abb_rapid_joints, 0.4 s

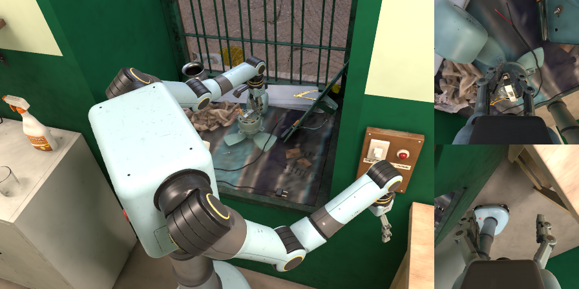R joints 30 0 86 0 -115 0, 516 -241 248, 0 0 -100, 0 -100 0, 104. L joints 39 24 41 19 -83 -18, 536 489 133, 0 0 -100, 0 -100 0, 16. Torso joints 552. Camera -50 -677 1342, 21 65 -73, 90 -43 -12
T_ROB_R: MoveAbsJ [29.7,0.0,86.1,-0.1,-115.1,0.0], vmax, fine, tool0;
T_ROB_R: g_MoveTo 104.0;
T_ROB_L: MoveAbsJ [39.2,24.3,41.4,18.8,-82.7,-17.9], vmax, fine, tool0;
T_ROB_L: g_MoveTo 16.0;
Set_torso [552.5];

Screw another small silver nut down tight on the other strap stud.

T_ROB_L: MoveAbsJ [39.0,24.5,41.5,19.4,-82.6,-13.4], vmax, fine, tool0;
T_ROB_L: g_MoveTo 9.1;
